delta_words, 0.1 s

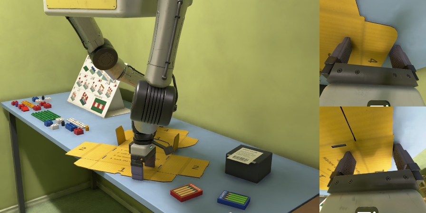R -51 542 1132, 1 100 2, -36 2 -93, 93. L -16 542 1574, -1 100 -2, 37 2 93, 94. Base. Camera 556, 0 27 96, 100 -1 0

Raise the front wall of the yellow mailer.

R down 7 away 1 tipnear 1 close 5 L left 1 down 7 near 3 tipaway 1 close 5 B500500500
